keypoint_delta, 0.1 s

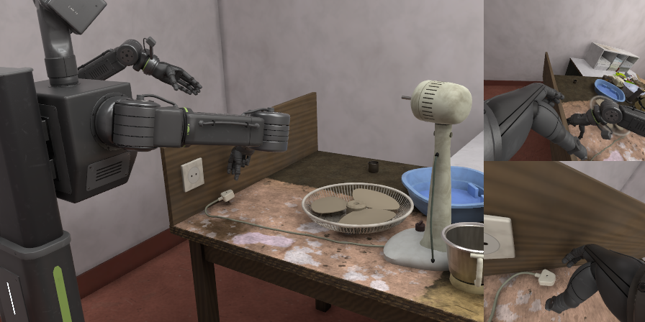R -64 542 1529, -27 95 -15, -22 9 97, 66, tips 13 0 104, 20 79 105, 5 79 105, -8 34 55, -18 33 50. L -184 271 1569, 56 60 -57, -60 -17 -78, 81, tips 13 10 103, 18 -89 104, 3 -89 105, -11 -90 102, -24 -88 86. Camera 646, -2 31 95, 100 7 0

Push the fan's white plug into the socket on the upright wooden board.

R492507510507502504506501494t500500500i500500500m500500500r500500500l499499500 L500500500
